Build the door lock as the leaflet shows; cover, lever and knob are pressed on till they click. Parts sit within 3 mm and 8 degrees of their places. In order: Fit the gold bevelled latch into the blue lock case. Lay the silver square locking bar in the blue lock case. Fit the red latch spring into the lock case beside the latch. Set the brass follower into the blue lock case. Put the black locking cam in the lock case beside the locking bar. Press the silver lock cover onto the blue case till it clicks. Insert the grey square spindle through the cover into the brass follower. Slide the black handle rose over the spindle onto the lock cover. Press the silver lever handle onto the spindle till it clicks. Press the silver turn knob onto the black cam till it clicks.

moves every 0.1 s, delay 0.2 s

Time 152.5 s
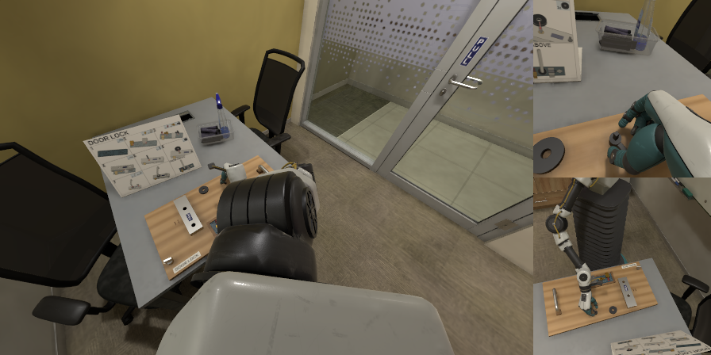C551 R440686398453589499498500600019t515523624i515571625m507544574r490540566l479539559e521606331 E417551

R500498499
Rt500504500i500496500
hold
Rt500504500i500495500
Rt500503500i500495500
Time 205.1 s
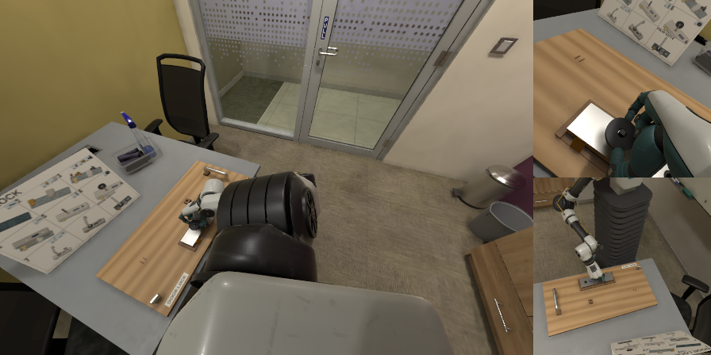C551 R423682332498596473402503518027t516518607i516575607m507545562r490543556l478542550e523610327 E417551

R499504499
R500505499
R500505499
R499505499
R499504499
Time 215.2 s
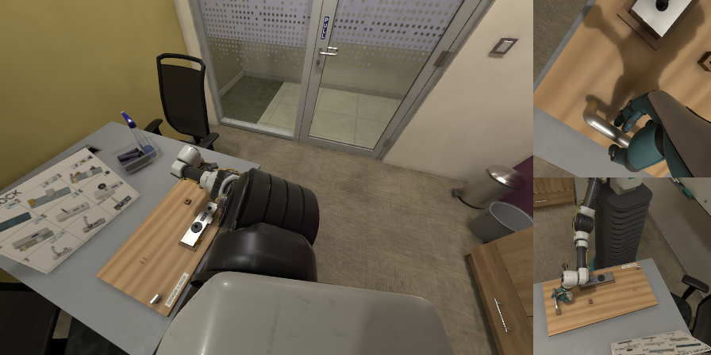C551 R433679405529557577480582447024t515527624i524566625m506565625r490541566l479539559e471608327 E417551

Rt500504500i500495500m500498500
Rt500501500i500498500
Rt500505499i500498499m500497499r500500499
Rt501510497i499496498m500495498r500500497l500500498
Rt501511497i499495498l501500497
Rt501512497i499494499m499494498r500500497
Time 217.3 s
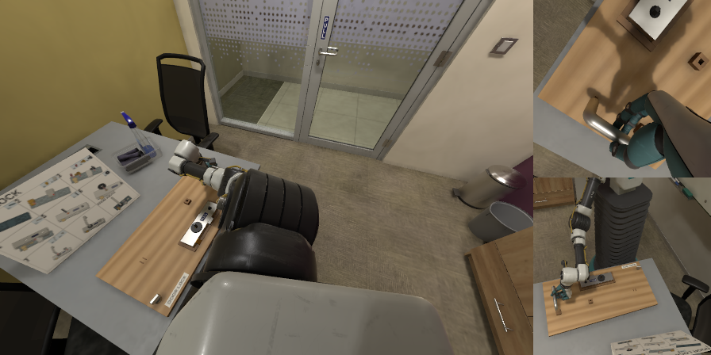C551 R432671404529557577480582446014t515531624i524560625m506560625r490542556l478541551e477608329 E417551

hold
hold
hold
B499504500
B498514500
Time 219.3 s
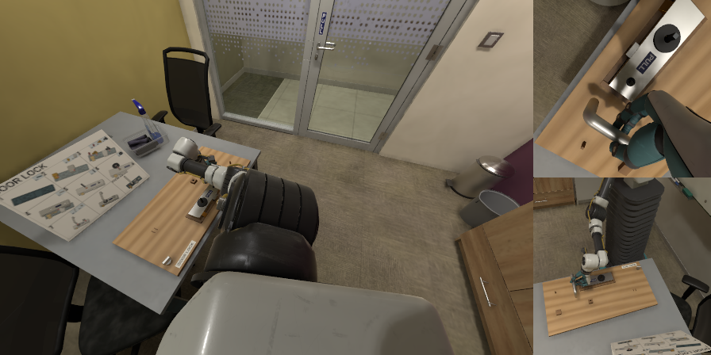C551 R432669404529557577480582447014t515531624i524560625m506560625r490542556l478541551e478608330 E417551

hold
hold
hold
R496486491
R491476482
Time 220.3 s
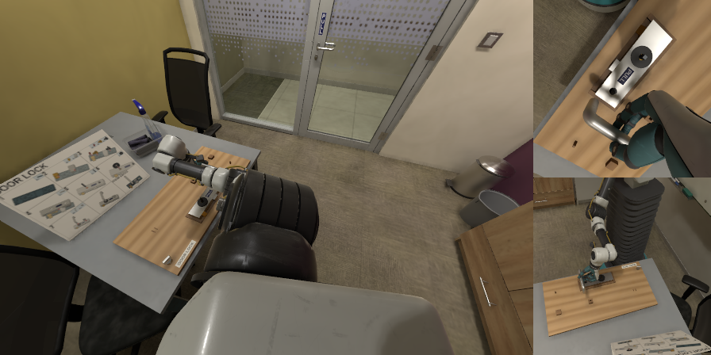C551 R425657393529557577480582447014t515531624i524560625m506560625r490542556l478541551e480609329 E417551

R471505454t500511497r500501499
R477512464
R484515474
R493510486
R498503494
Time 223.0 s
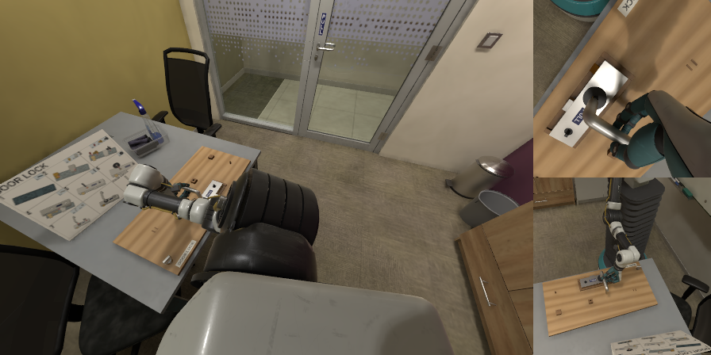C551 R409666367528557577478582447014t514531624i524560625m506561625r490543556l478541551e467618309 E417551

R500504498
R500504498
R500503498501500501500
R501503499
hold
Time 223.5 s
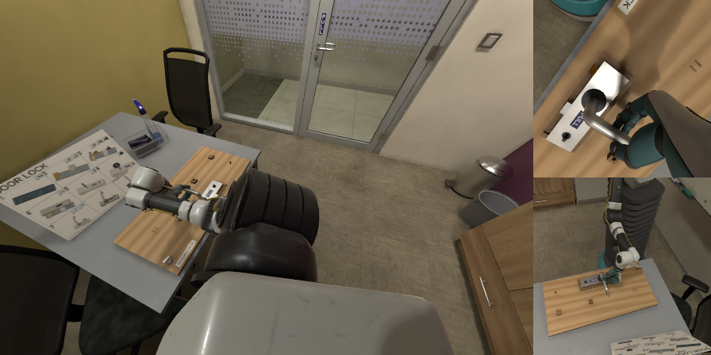C551 R409670367528557577478582447014t515531624i524560625m506561625r490543556l478541551e467618309 E417551

R501499499
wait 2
Ri499495499
Rt501505499i500498500m500497499
Rt500499500i500501500m500501500
Rt500498500i500502500m500502500
Rt500496500i500504500m500504500
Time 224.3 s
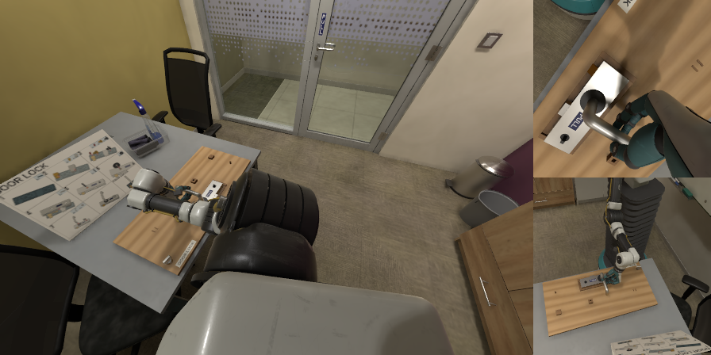C551 R409671367528557577478582448014t515531624i524560626m506561625r490543556l478541551e467619308 E417551

Rt500496500i500504500m500504500
R501498499t500497500
Ri500502500m500502500r500498503l501498502
Rt501500500r500498506l501498505
R501492495496500501500r500498506l501498505
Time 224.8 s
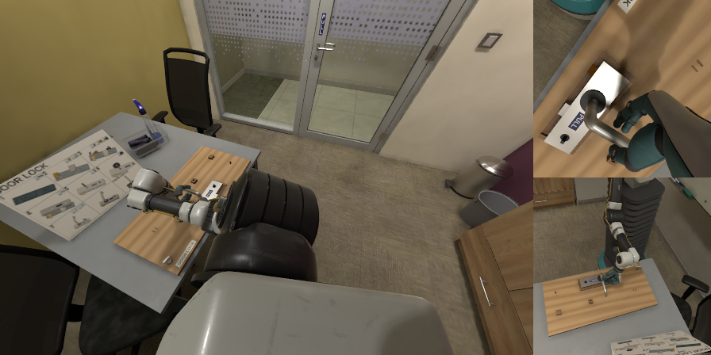C551 R409671367528557577478582448024t514526625i524565626m506566626r490543556l478541551e467619308 E417551

R500483488489500504500t501503500i500498500m500498500r500499507l500499506
R502480487483500506500t500506500i500494500m500494500
R506485493481500507500t500506500i500494500
R508490499481500507500t500505500i500493500m500494500
R509492502481500507500t500505500i500495500m500494500
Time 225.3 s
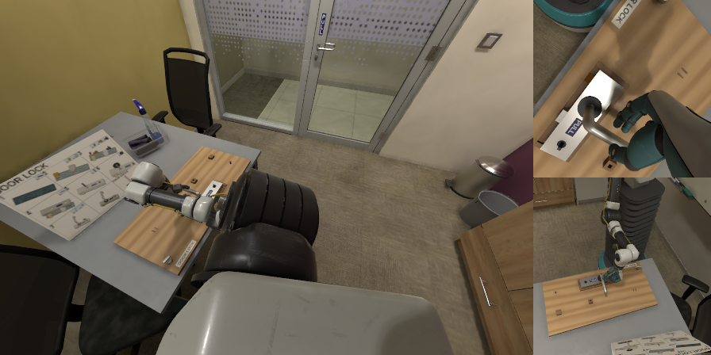C551 R409667364526565571475576440023t515528625i524565626m506566626r490540564l479539558e471618313 E417551

R508493503481499506500t500505500
R508493503481499506500t500506498i499496498m500496498
R508495503481500507500t501515495i498492497m500492496r500501498l501501498
R509496504482500507500t500501500i500501500m500500499r500500501l501500500
R510497505482500507500i501503501m500502501r500500501
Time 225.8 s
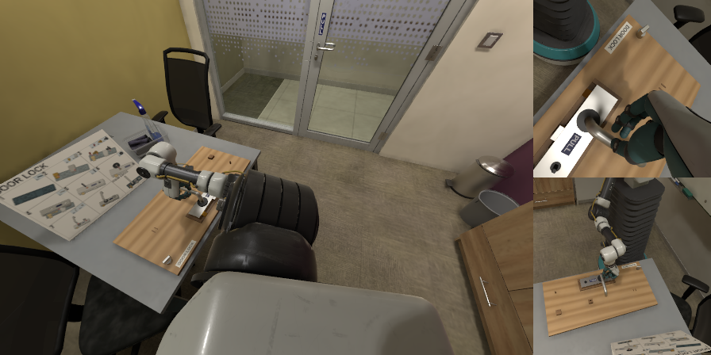C551 R412664363516589544468546417004t515537624i524556625m506556625r490540566l478539559e480610328 E417551

R509498505482500507500
R509499505481500507500
R508500504481500507500
R506500502486500505500t500499500
hold
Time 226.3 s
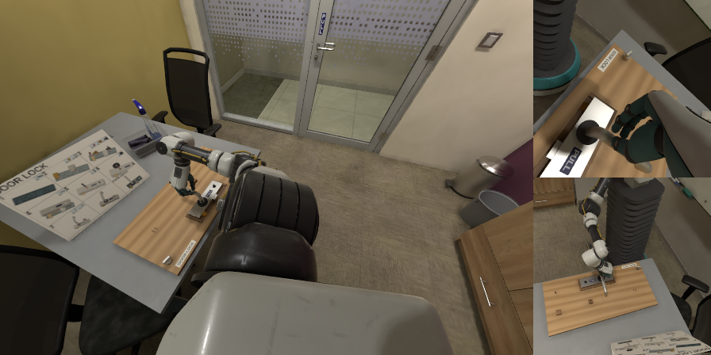C551 R416664365504599513465513407003t515538624i524556625m506556625r490540566l479539559e484601338 E417551

hold
hold
R501498498500500500500
Rt500498500i500502500m500502500
R500498499500500501500t500487500i500513500m500514500
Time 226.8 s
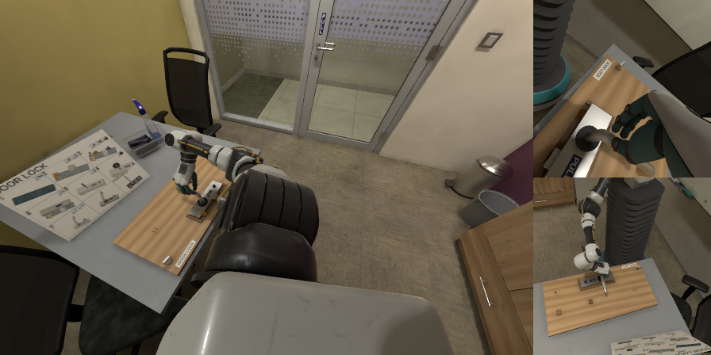C551 R418665365500600500464500407004t515537624i524556625m506556625r490540566l479539559e482599339 E417551

R498498501501500502500
R495498502502501504500
R492498502503501506500
R491498503503501507500
R492498503503502507500
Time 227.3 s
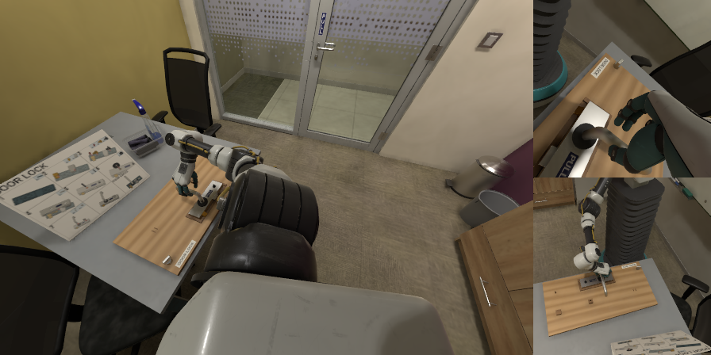C551 R416665366496600501464500407029t515525624i524569625m506569625r490540566l479539559e482599339 E417551

R492499504503502507500
R492499503503501507500
R493498502502501506500
R495498501502501504500
R497502501501500503500
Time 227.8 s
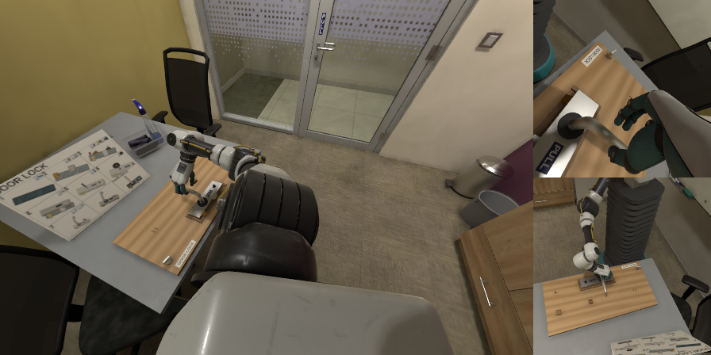C551 R411665369484599506462500408030t515525624i524569625m506570625r490540566l479539559e484599340 E417551

R499507499
R500511499
R500511499t500501500m500499500
R500509497t500502500
R500504496501498500500t500507499i499497500m500498500r500500499l500501499
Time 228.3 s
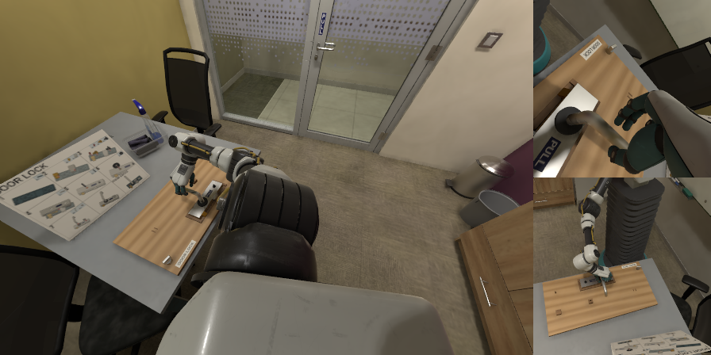C551 R409668370481598507462499408030t515525624i524569625m506570625r490540566l479539559e482599339 E417551

R500500496501497500500t500510500i500489500m500489500r500501500l500500501
R499498495500497500500t500502500i500499500m500499500r500501500l500500501
Rt501506499i500497499m500497499r500500498l500500499
Rt501510497i499497498m500497498r500500497l501500497
Rr500500497
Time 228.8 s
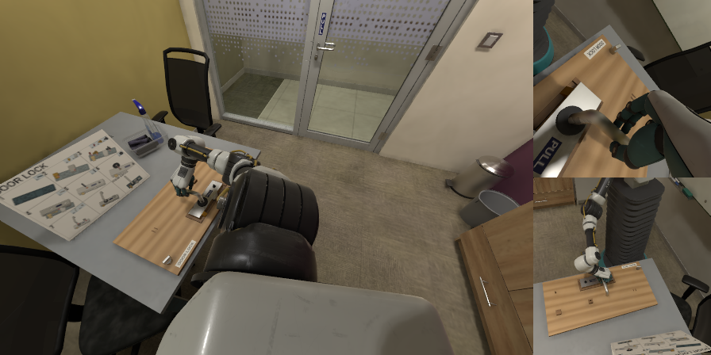C551 R409671368480598507465499406019t515531624i524564625m506564625r490541566l479539560e480601337 E417551

Rr500500497l501501497
Rm499496499r500500497
Rl500500498
Rr500500497l500500498
Rm500495499l500500498
R501498499501501500500
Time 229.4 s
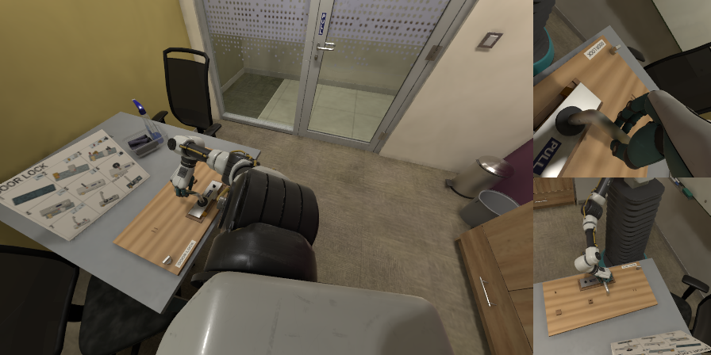C551 R409671368480598507465499406015t515533624i523563624m506564625r490540560l479540554e480601337 E417551

R502498500500502500500t501508498i500496500r500501498l500501498
hold
Rt501506499i500497500m500497499
Rt500502499i500499499m500499499r500499501l500499501
Rt500499500i500502499m500502500
Rt500497500i500504500m500504500
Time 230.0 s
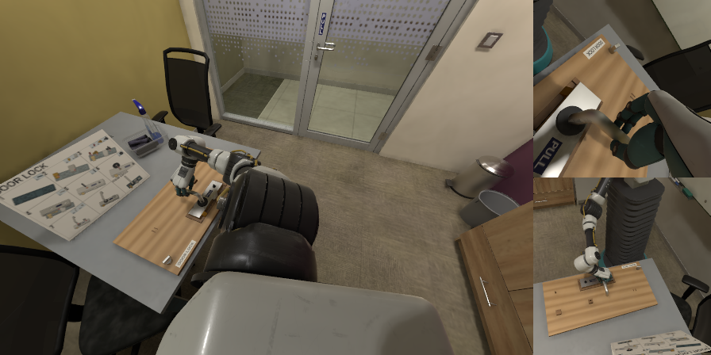C551 R409671369481598507463499407015t515533624i524563625m506563625r490541557l478541552e480601337 E417551

Rt500497500i500504500m500504500
hold
Ri500499500
Rt500497500i499500500m500501500r500500502l500500503
Rt500496500i500501500
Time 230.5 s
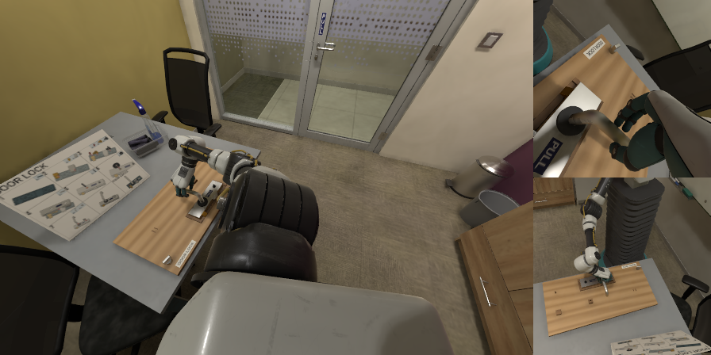C551 R409671368481598507463499407023t515529624i524567625m506568625r490540559l478540553e480601337 E417551

Rr500501504l501499503
Rr500500504l501499503
Ri500501501r500500504
hold
Rr500500502l500500501
R500495499l500500501
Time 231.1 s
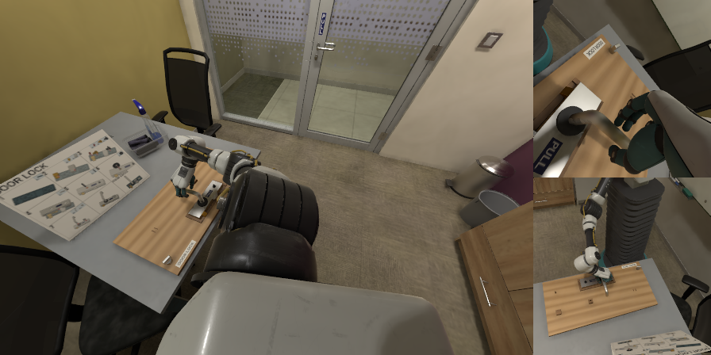C551 R409671368481598507463499407028t515525624i524568625m506568625r491540564l479538558e480601337 E417551

R500490499
R501486499l500501501
R502484498i500498500
R504486498500500498500t500503501i500494500m500496501
R507492497499500496500i500494500
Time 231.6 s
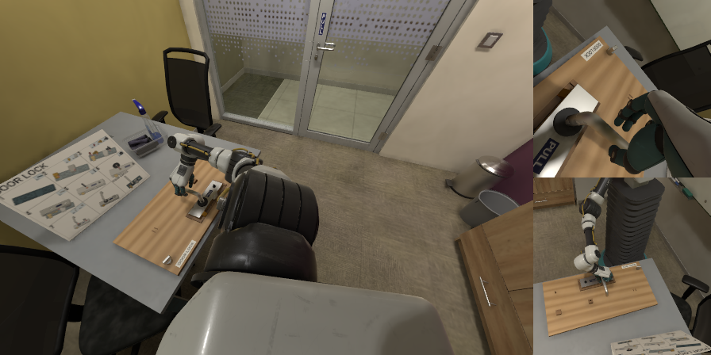C551 R409667369481598507463499407028t515525624i524568626m506568625r491540566l479539559e482600338 E417551

R509495496498500494500t500504500i500494499m500495500
R511497495497500492500t500505500i500494500m500494500
R511497495497500492500t500505500i500495500m500494500
R511497495497500492500t500504500i500496500m500494500
R510497495498500493500t500505500
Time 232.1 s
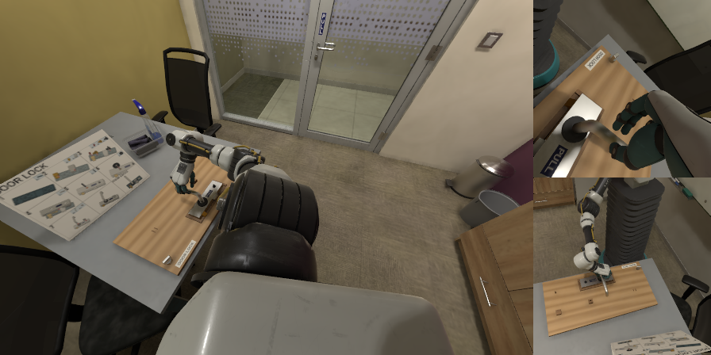C551 R413665367490599504463500407015t515530624i524560626m506562626r491540566l479539560e483599340 E417551

R508498495498500494500t500503500m500499500
R506498496499500496500t501510497i499494499m500495498r499500499l500500499
R503498498t500502500i500499500m500499500r499500500l501500500
Rt501509497i499496498m500495498r500500499l500500499
Rt499498501i500503500m500502500r500500501l500500501
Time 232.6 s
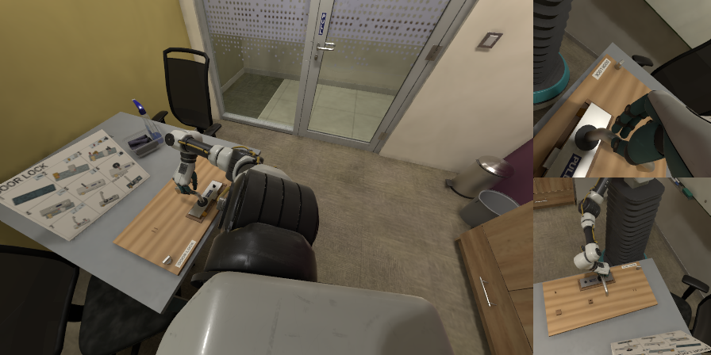C551 R417664366500600501463501407000t516539623i523554625m506555625r490540565l478539559e482599339 E417551

hold
Rm500503501
Rt500498501
R500499498
R501503498499500500500
R501508499
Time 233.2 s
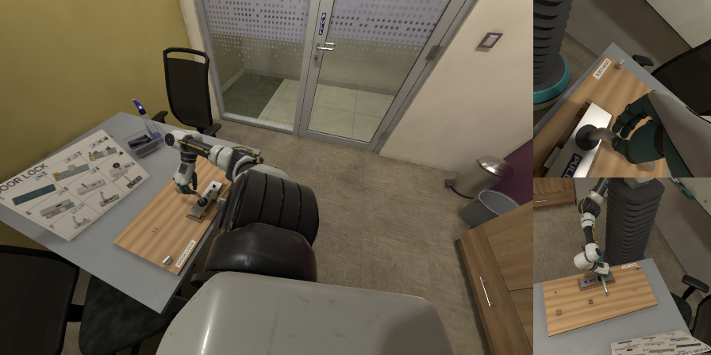C551 R417664366500600501463501407003t515538624i523556625m506556625r490540566l478539560e482599339 E417551

R501510499
R501509498
R502509498
Ri501500501m500498500
R503509498
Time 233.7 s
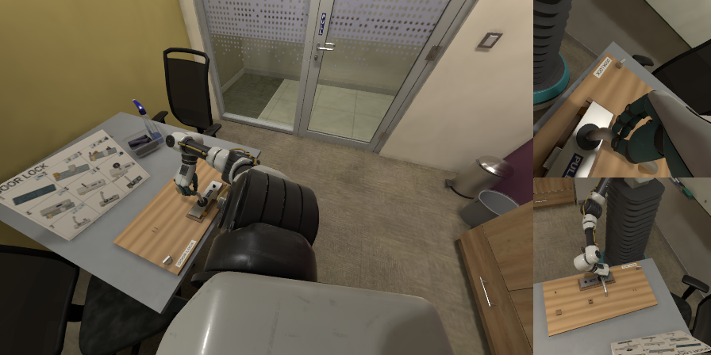C551 R417667366500600500463500407005t515537625i523556625m506558625r490540566l478539560e479600338 E417551

R503510497
R505510497
R506510496m500497499
R507510495499499499500t502502500
R508510495m500496499
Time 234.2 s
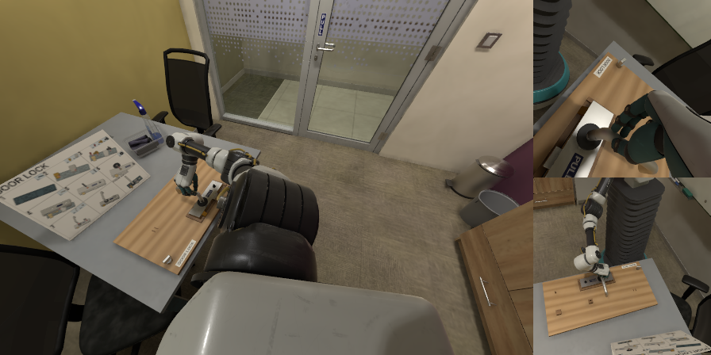C551 R417668367499600500464500407006t514537624i524557626m506558626r490540566l478539560e479600339 E417551

R508511495
R508511495t505502500i499498499
R507510495m500495498
R507511495t507502500m500494498
Rt508503500
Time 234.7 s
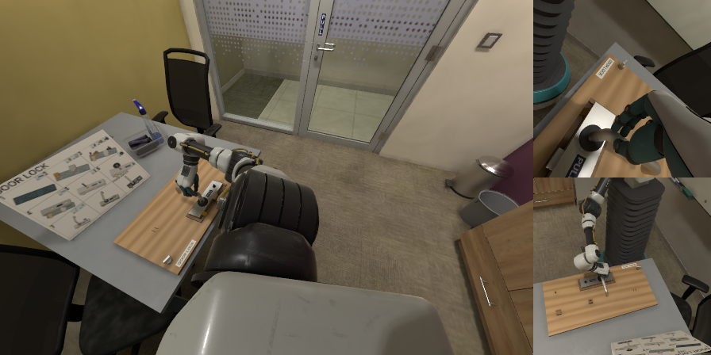C551 R418668366499600500465500407006t511537624i524557626m506558626r490540566l478539560e482600339 E417551

Rt509503500m500494497
Ri500498499m500493497
Rt510504500
Rt511504500
Rt511505500m499492497
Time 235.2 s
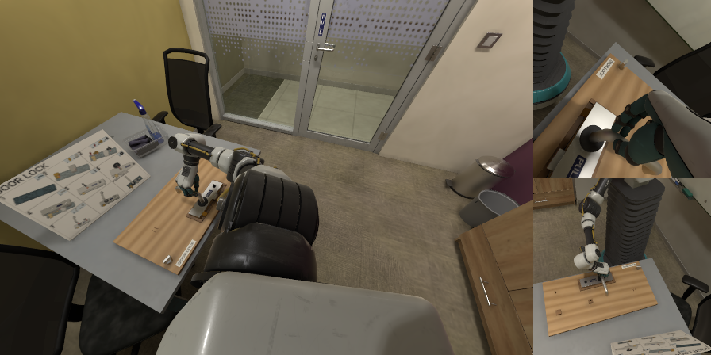C551 R419668366498600501464500407006t511536624i524557625m507558626r490540566l478539560e483600340 E417551

Rt511505500i499498500
R506512495t512505500
R507514495m499491496
R507515495t513506499
R507516494t514506499
R508516494
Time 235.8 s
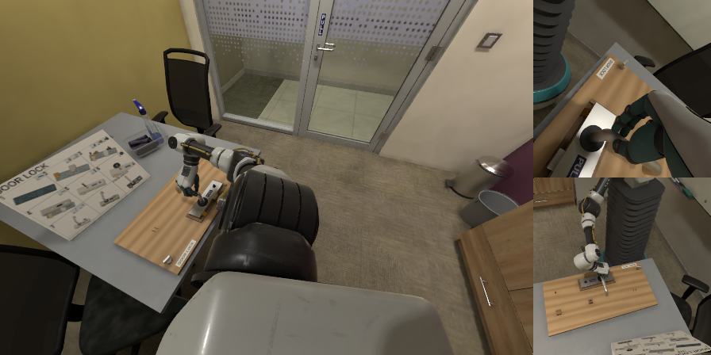C551 R419668366498600501465500406006t512536625i524556626m506558626r490540566l478539560e483600340 E417551

R508517493t515507498m499490495
Ri500498499
R508517493t516508498
Rt517508498m500490495
Rt511506499m500494497
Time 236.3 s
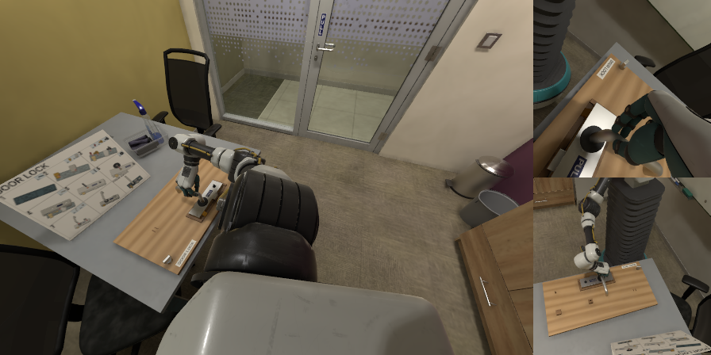C551 R419668366498600501465500406006t512536624i523556625m506557626r490540566l478539560e483600340 E417551

Rt506509498i499497499m500495498r500500498l501500498
Rt504508498m500496498r500500497
R508516494l500500497
Rr500501498
hold
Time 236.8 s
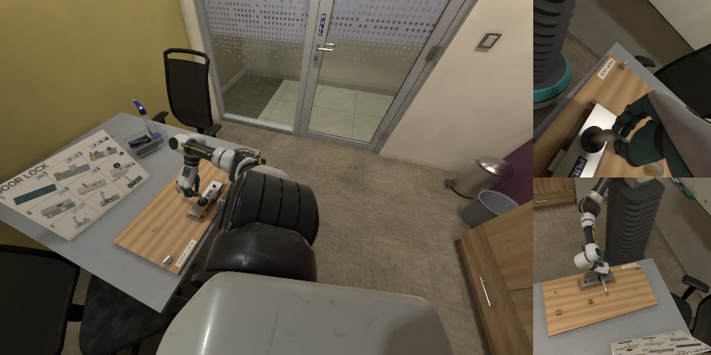C551 R419668365498600501465501406006t510536623i523555625m506558625r490540565l479539559e484600340 E417551

R505514495
R503507497499500499500
R501499498500500500500t505504500i500498499m500496499
R500492499t501501500i500499500m500499500
R501487498t499498500i500502500m500501500
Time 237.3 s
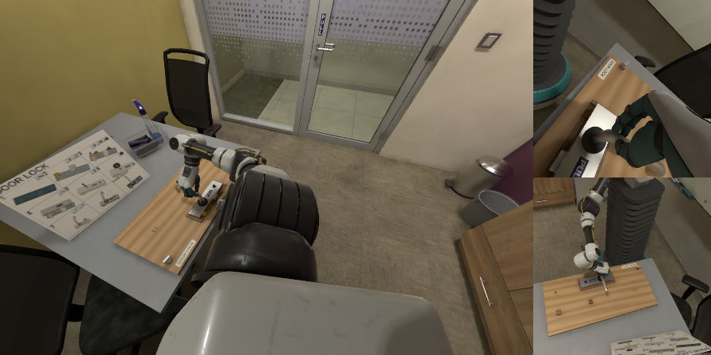C551 R419668365498600501465500406005t509537623i523555625m506559625r490541563l478539557e484600340 E417551

R501488498t498495500i500505501m500504500
Rt500490501i500512501m500510500r500500501l500500501
Rt503491501i500511500r500500502l500500502
Rt504494501
Rt504497501m500501500r500500502
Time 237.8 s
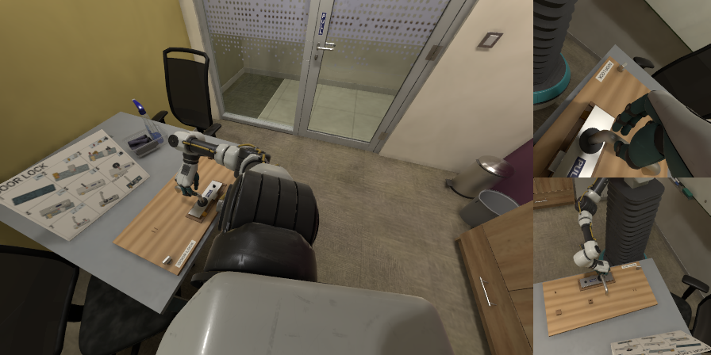C551 R420664364498600501464500407014t510533623i523560626m506563626r490541563l478539557e488598341 E417551

Rl501500501
hold
Rt501495501i500507502m500495497
Rt500483502i497520503m499483484
Rt500471500i495530500m499477467
Rt500468497i493529496m500483457
